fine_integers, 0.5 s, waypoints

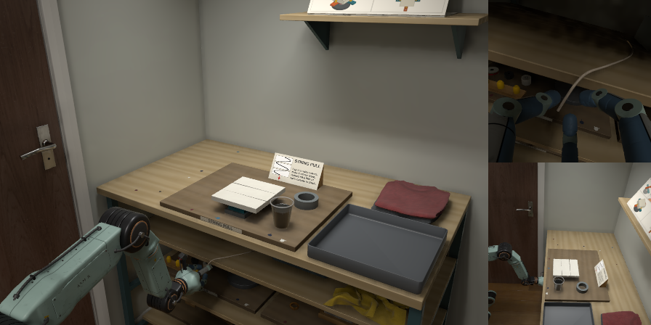R 728 118 541, 96 14 -23, 7 -95 -30, 25, tips 0 -21 146, 18 11 147, -18 11 147. Base. Camera -277 -756 1489, 77 52 -37, 56 -83 -2
72841,11759,54114,-22551,1883,-17434,2540,0,-2076,14647,1753,1065,14659,-1781,1080,14659,0,0,0

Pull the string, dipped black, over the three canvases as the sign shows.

74583,12006,53609,-22478,2293,-17147,2434,0,-2031,14634,1746,1078,14662,-1773,977,14660,-17,-1,0
